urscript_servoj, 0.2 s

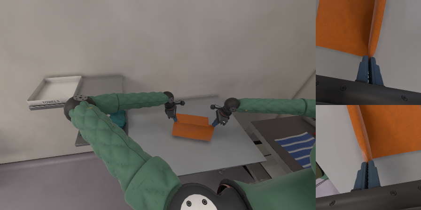R joints 78 51 -96 121 -106 67 -2, 648 -141 182, 9 23 -97, 96 -28 3, 3. L joints 90 45 -110 108 98 -55 131, 718 121 184, -7 -34 -94, -96 27 -3, 4. Torso joints 831. Base. Camera 31 334 966, 73 -9 -67, -10 -99 2
servoj([1.3537, 0.8969, -1.6718, 2.1148, -1.8533, 1.1620, -0.0432]) # right
rq_move(247) # right
servoj([1.5750, 0.7830, -1.9171, 1.8781, 1.7163, -0.9637, 2.2848]) # left
rq_move(246) # left
set_torso([0.831])
set_base([0.000, 0.000, 0.0000])

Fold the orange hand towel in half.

servoj([1.3678, 0.8877, -1.6526, 2.0422, -1.7604, 1.1772, -0.1230]) # right
servoj([1.5902, 0.7312, -1.9144, 1.7953, 1.7920, -1.0067, 2.2425]) # left
rq_move(248) # left
set_torso([0.826])
set_base([0.000, 0.000, -0.0001])
